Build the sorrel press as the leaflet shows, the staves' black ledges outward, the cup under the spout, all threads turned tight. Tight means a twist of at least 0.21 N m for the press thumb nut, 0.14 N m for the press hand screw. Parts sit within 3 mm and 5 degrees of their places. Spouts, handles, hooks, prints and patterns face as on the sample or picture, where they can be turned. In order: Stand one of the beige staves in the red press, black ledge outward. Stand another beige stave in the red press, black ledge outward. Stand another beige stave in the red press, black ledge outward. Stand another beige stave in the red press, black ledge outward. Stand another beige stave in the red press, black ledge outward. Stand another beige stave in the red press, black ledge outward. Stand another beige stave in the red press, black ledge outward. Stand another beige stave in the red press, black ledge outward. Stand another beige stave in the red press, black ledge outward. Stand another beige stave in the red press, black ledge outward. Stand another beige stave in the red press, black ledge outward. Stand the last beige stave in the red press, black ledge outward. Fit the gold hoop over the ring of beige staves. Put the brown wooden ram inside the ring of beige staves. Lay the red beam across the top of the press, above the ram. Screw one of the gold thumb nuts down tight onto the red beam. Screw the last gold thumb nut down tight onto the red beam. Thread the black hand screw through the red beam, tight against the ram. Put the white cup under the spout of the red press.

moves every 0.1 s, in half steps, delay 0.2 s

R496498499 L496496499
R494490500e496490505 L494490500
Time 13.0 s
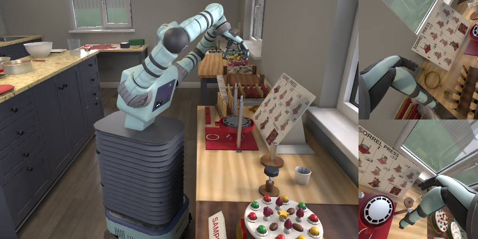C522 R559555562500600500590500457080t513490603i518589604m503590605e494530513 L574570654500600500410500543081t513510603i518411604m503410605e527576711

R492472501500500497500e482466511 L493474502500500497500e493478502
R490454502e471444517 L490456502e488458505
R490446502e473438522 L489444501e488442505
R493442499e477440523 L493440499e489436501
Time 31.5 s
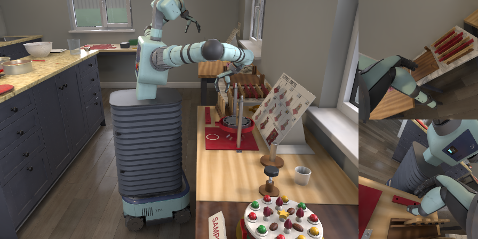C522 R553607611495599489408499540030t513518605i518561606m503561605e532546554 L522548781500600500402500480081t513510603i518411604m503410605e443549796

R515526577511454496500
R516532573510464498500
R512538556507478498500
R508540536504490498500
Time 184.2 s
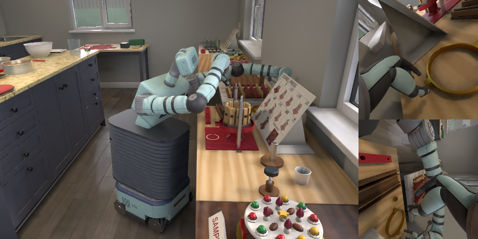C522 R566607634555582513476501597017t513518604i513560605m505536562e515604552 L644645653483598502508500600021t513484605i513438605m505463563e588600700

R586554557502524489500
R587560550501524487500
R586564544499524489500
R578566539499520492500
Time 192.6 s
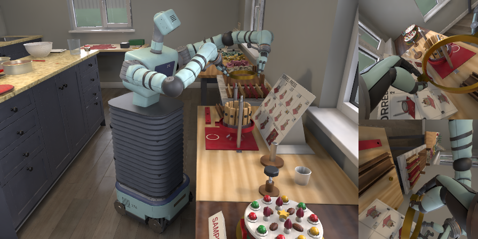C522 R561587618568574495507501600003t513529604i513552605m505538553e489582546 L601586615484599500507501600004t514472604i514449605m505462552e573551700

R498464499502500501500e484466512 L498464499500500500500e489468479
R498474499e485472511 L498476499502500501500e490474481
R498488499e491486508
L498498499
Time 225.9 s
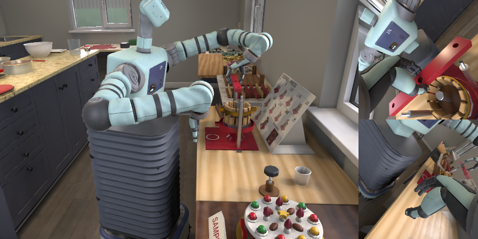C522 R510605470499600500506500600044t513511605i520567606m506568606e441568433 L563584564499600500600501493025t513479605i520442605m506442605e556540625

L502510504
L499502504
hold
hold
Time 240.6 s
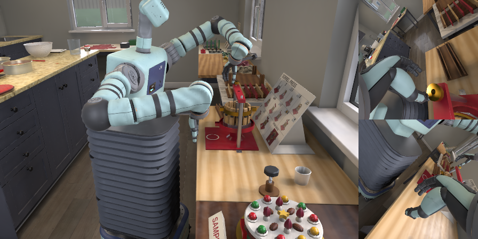C522 R510605470500600500506500600044t513511605i520567606m506568606e441568433 L560590595500600500543500410049t506494603i520432605m505433605e548527639

L537500495t515503502
L528502480t513509502
L514502469t508512501
L494498468t500507500
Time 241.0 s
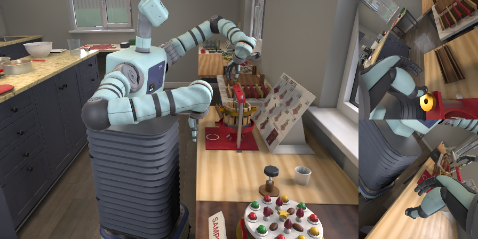C522 R510605470500600500506500600044t513511605i520567606m506568606e441569433 L566589597500600499543499410036t513481603i520432605m505433605e548526638

L478494473t495501500
L470496489t493498500
L466498502
L471498515
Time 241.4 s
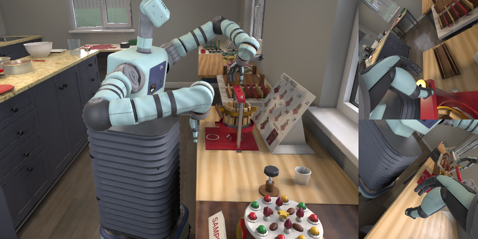C522 R510605469499600500506500600044t513511605i520567606m506568606e441568433 L566590590500600500544500410046t518491605i520432605m505433605e549527633

L478498526t497495500
L489498533t499494500
L501498535t501492500
L516498530t504492500
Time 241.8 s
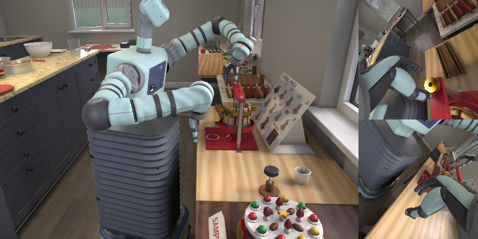C522 R510605470499600500506500600044t513511605i520567606m506568606e441568433 L560590591501600500543500410049t511494604i520432605m505433605e549527636

L528498522t506493500
L533500508t509498500
L532502494t509503501
L524500479t507507501
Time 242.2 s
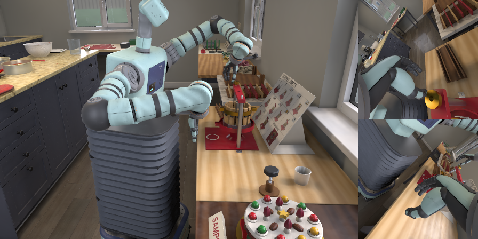C522 R510605470500600500506500600044t513511605i520567606m506568606e441568433 L562590597500600499543499410038t507483604i520432605m505433605e547527640

L512500471t504510501
L495498469t500510501
L480496474t498509500
L469496486t497506500
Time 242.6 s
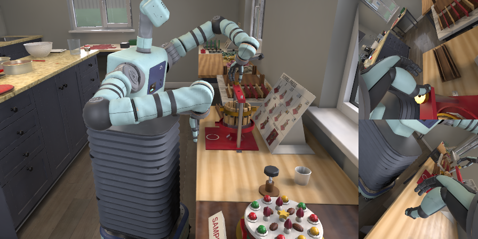C522 R511605470499600500506500600044t513511605i520567606m506568606e441568433 L568590593500600500544500410039t518484604i520432605m505433605e549527635

L466498499t496503500
L471498515t496500500
L479498527t497498500
L491498532t498495500
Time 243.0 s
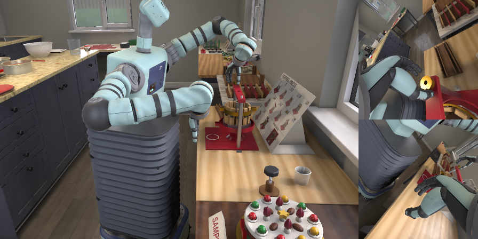C522 R510605470500600500506500600044t513511605i520567606m506568606e441568433 L563590589501600500544500410049t515494604i520432605m505433605e549527633

L502498534t500492500
L516498530t503491501
L527498524t507491501
L535500509t511493501
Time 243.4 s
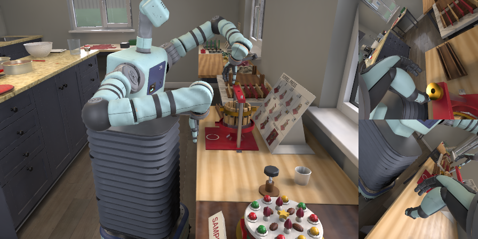C522 R510605469500600500506500600044t513511605i520567606m506568606e441568433 L560590594500600500543500410050t506495604i520432605m505433605e548527639

L535502493t513499501
L527502478t512505501
L514500469t508510501
L496498468t503511501
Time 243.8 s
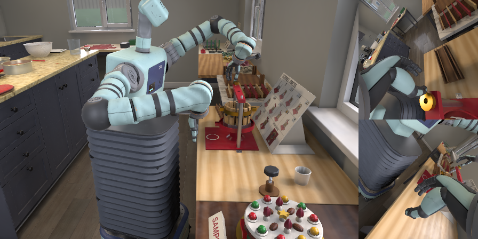C522 R510605470500600500506500600044t513511605i520567606m506568606e441569433 L566590597500600499543499410033t511478603i520432605m505433605e548526638

L480496474t498508501
L471496488t495504500
L466498502t493501500
L470498516t493498499
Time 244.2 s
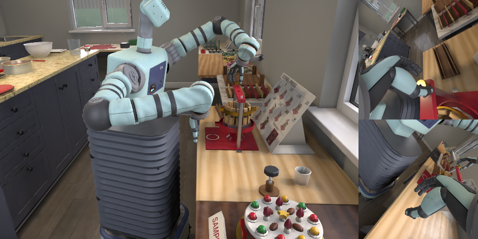C522 R510605469499600500506500600044t513511605i520567606m506568606e441568433 L566590590500600500544500410044t519489605i520432605m505433605e549527633

L478498526t494495499
L488498532t496493500
L502498534t499492500
L516498530t502492500
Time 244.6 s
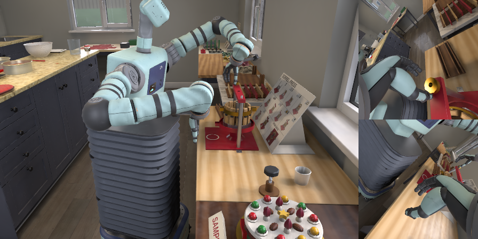C522 R510605470499600500506500600044t513511605i520567606m506568606e441568433 L560590591500600500544500410050t511495604i520432605m505433605e549527636

L527498521t505494500
L533500508t508497501
L532500494t509501501
L526500480t509506501
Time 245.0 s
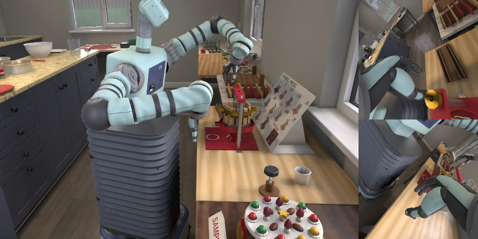C522 R510605470500600500506500600044t513511605i520567606m506568606e441568433 L562590597500600500543500410039t506484603i520432605m505433605e547527640

L514500469t507511501
L496500468t502513501
L483498471t498513501
L485496484t496510501
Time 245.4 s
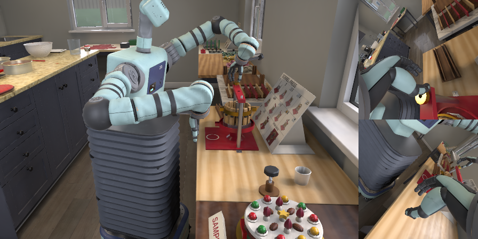C522 R511605470499600500506500600044t513511605i520567606m506568606e441569433 L568590594500600499544500410035t518480604i520432605m505433605e549527635

Lt494506500
Lt496499500
Lt497496500
hold
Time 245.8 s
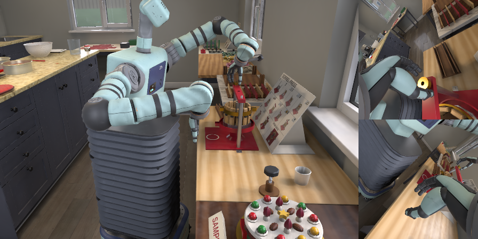C522 R510605470500600500506500600044t513511605i520567606m506568606e441568433 L565590589500600500544500410049t516494605i520432605m505433605e549527632

Lt499497500
L490498502e504508498
L476498503t500498500e503510508
L470498510
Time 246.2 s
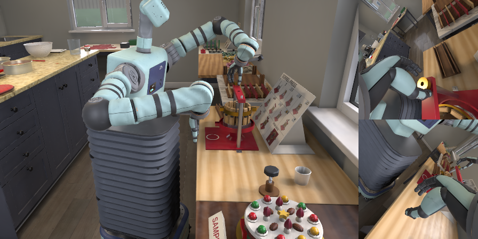C522 R510605470499600500506500600044t513511605i520567606m506568606e441568433 L566591589500600500544500410046t513491605i520432605m505433605e549527632

L473496522t500496500
L484498531
L497498534t501493499
L509498532
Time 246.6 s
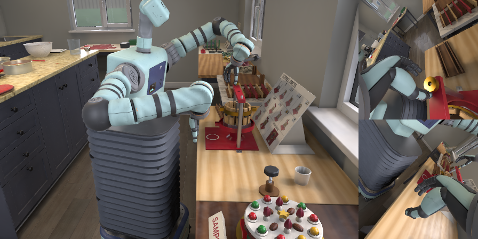C522 R510605470500600500506500600044t513511605i520567606m506568606e441568433 L561590591500600500544500410048t512493605i520432605m505433605e549528636

L523500525t505494500
L531500514t507497500
L534500501t508501501
L529500485t508505501
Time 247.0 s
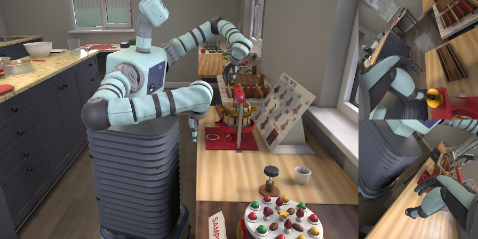C522 R510605470500600500506500600044t513511605i520567606m506568606e441568433 L562590597500600500543500410040t508485603i520432605m505433605e548528640

L518500473t505508501
L504498469t502510501
L488496468t498510501
L476496479t497507501
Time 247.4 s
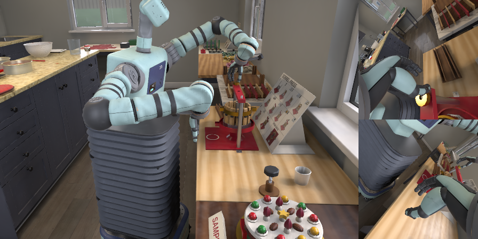C522 R511605470499600500506500600044t513511605i520567606m506568606e441568433 L568591594500600500544500410037t518482604i520432605m505433605e549527636

L470498492t495504500
L471498506t496502500
L474498517t496499500
L480498523t497498500
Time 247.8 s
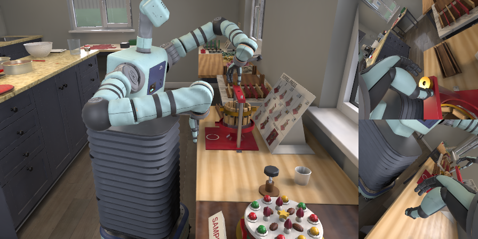C522 R510605470500600500506500600044t513511605i520567606m506568606e441568433 L564591589500600500544500410048t516493605i520432605m505433605e550528633

L489500528t498495500
L501498533t500494500
L510498530t503494500
L521498524t505493500
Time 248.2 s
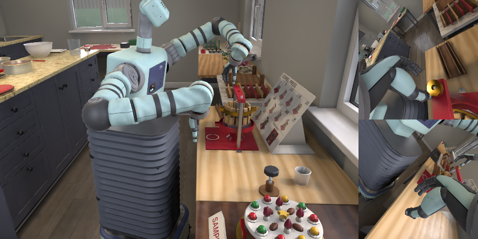C522 R510605470500600500506500600044t513511605i520567606m506568606e441568433 L560591593500600500544499410049t510494604i520432605m505433605e549528638

L531498516t508495500
L534500503t508499500
L533500489t508503501
L523500477t505506501
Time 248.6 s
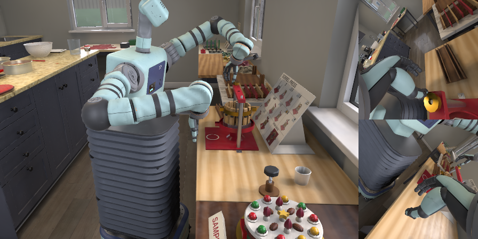C522 R510605470500600500506500600044t513511605i520567606m506568606e441568433 L563590598500600500543500410039t509484604i520432605m505433605e547527641

L508498470t501505501
L493496472t498503500
L480496477t497501500
L475496486t497501500
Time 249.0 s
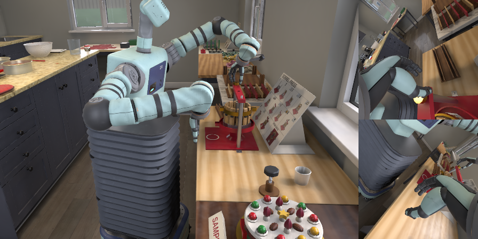C522 R511605470499600500506500600044t513511605i520567606m506568606e441568433 L569591593500600500544500410043t516488605i520432605m505433605e549527635

L471498493t496499500
L474498499
Lt496496499
Lt497496499
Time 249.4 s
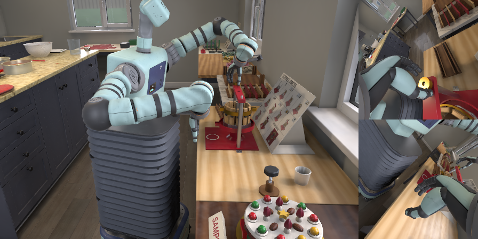C522 R510605470499600500506500600044t513511605i520567606m506568606e441568433 L564591589500600500544500410047t515492605i520432605m505433605e550528633

L499498504
Lt500498500
L493498508
L484498515
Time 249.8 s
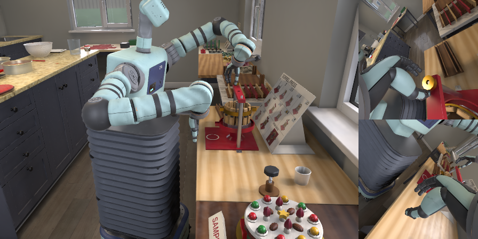C522 R510605470500600500506500600044t513511605i520567606m506568606e441568433 L562591589500600500544500410044t510489604i520432605m505433605e550528633

L482498524t502498500
L488498529
L499498531t503498500
L512498529t504498500
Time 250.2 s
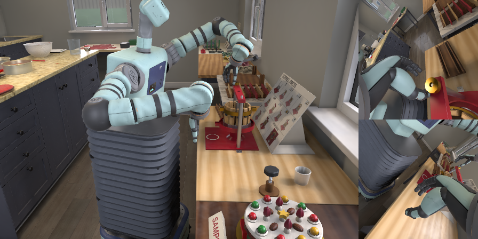C522 R510605470500600500506500600044t513511605i520567606m506568606e441568433 L560591592500600500543500410044t510489604i520432605m505433605e549528636

L521498524t505498501
L529500515t506500501
L534500503t507503501
L536500489t507506501
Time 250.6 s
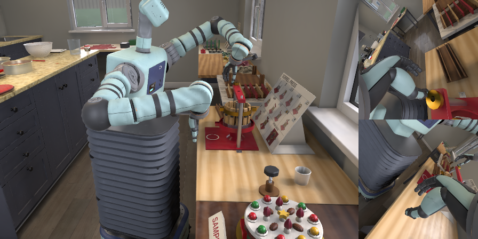C522 R510605470500600500506500600044t513511605i520567606m506568606e441568433 L561591597500600500543500410040t509485604i520432605m505433605e547527641

L523498477t504506500
L505498470t499504500
L491496471t497501500
L482496479
